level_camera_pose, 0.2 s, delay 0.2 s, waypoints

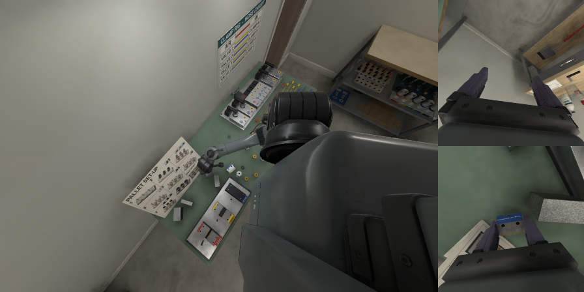R -71 963 187, 1 100 0, 39 0 -92, 52. L -247 693 -442, -39 91 -15, -3 -18 -98, 94. Base. Head -80 69. Camera 998, 0 93 36, 100 0 0
R482741297501600500539500408052 L438673140461591485497482402094 B500500500 E500500

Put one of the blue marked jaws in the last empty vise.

R487718292500600500527500404042 L438673140462591485496483402094 B500499500 E502500
